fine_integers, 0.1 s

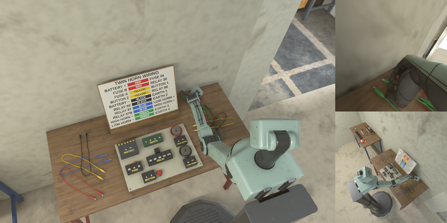R 845 -136 27, 38 16 -91, 52 -85 8, 0, tips 22 41 128, 25 64 131, 8 53 78, -14 51 69. Base. Camera -202 447 1574, 52 -21 -83, -33 -94 3
84483,-13599,2675,-29084,-8475,-6526,0,2229,4144,12839,2516,6437,13116,819,5348,7774,-1381,5087,6948,0,0,0

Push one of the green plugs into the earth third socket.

84488,-13602,3460,-29077,-8473,-6508,48,2312,4459,12718,2586,6034,12894,820,5309,7903,-1380,5061,7094,0,0,3
